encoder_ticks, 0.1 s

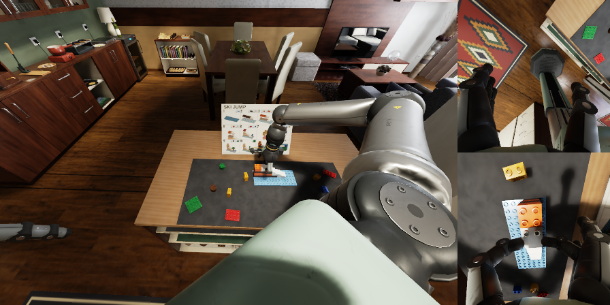R joints 96 77 -119 106 -66 -4 150, 415 -461 86, 1 2 -100, 84 -54 0, 25, tips 0 -24 128, 23 78 145, 0 19 129, -23 78 145. L joints -10 135 41 137 -66 45 -102, 351 250 417, 0 -1 -100, 0 -100 1, 126, tips 0 76 145, 23 -74 147, 0 -74 147, -23 -74 147. Torso joints 818. Base. Head -33 48. Camera 118 -43 723, 56 -36 -74, -54 -84 0
3135,2928,698,3250,1292,1999,3751,25,0,-24,128,23,78,145,0,19,129,-23,78,145,1930,3581,2509,3602,1299,2561,883,126,0,76,145,23,-74,147,0,-74,147,-23,-74,147,818,0,0,2048,1676,2592

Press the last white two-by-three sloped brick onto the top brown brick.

3132,2927,698,3251,1296,1997,3751,10,0,-24,127,23,79,145,0,18,129,-23,78,145,1932,3580,2510,3603,1298,2563,883,126,0,76,145,23,-74,147,0,-74,147,-23,-74,147,818,0,0,2048,1677,2592
